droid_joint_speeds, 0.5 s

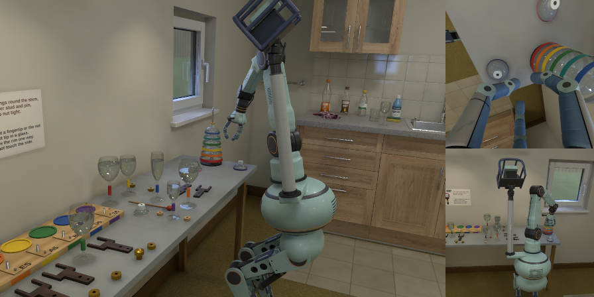R joints 47 -1 123 26 45 -21, 293 -251 174, 23 1 -97, 71 -69 16, 37, tips 0 -8 146, 25 14 147, -37 22 146. Torso joints 154. Base. Camera -361 1622 611, 34 -91 -24, -93 -36 4

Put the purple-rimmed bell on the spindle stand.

[-0.05, 0.23, 0.09, -0.43, -0.11, 0.24, 0.74, 0.000, 0.000, 0.000, 0.000, 0.000, 0.000, 0.000, 0.000, 0.000, 0.000, 0.000, 0.000, 0.000]
